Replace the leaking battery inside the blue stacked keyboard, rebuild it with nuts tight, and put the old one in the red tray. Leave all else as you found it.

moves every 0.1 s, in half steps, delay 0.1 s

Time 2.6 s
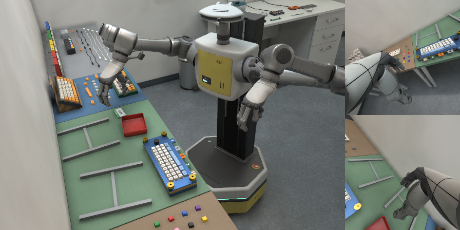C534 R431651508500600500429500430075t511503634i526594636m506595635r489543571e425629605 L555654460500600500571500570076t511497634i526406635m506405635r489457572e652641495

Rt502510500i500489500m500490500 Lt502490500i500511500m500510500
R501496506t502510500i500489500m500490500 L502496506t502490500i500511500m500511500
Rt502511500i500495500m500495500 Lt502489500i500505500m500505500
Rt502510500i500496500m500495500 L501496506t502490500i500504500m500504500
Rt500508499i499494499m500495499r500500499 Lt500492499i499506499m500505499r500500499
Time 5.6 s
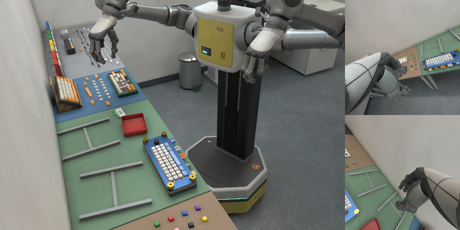C534 R431606508500600500429500430036t514525634i525576635m507577635r489544571e426587605 L556609461500600500571500570035t514475634i525423635m507424635r489457572e652599495

R500458504e501460497 L500456504e498452501
R500460504e500462496 L500458504e498454501
R500456504e500460496 L500456504e498452501
R502454504e500458496 L502454504e499450503
R502452504e500458496 L502452504e499448503
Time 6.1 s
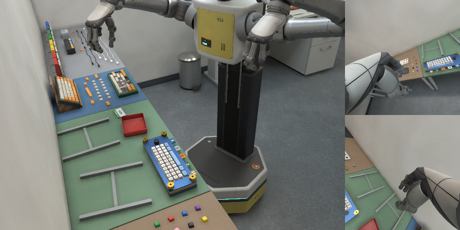C534 R431595509500600500429500430036t514525634i525576635m507577635r489544571e426576605 L555598461500600500571500570035t514475634i525423635m507424635r489457572e652588495

R500454504e500458496 L502454504e498450501
R500454504e501456497 L500454504e498450501
R500454504e503456497 L500454504e499448503
R500456504e502460495 L500456504e499452503
R500458504e500464496 L502458504e498454501
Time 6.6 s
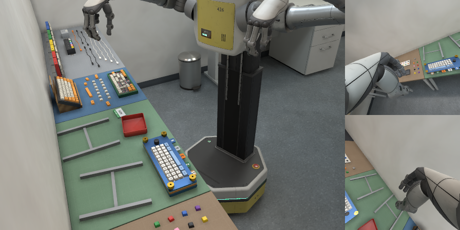C534 R431584509500600500429500430036t514525634i525576635m507577635r489544571e426564605 L555587461500600500571500570035t514475634i525423635m507424635r489457572e652576495

R502456504e500460496 L502456504e500452500
R501454502e500456496 L502454504e501448502
R500456504e501458497 L500456504e500450500
R500464504e499464498 L500462504e500458500
R500472504e499472498 L500470504e500466500
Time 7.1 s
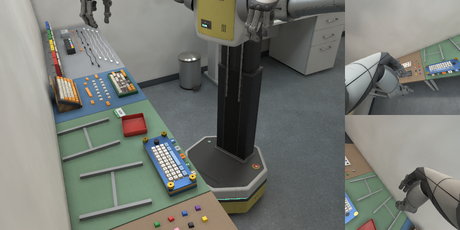C534 R431573509500600500429500430036t514525634i525576635m507577635r489544571e426554605 L555576461500600500571500570035t514475634i525423635m507424635r489457572e652565495

R500480504e500482496 L502480504e500474500
Re500492496 L502488504
hold
hold
hold
B500502499
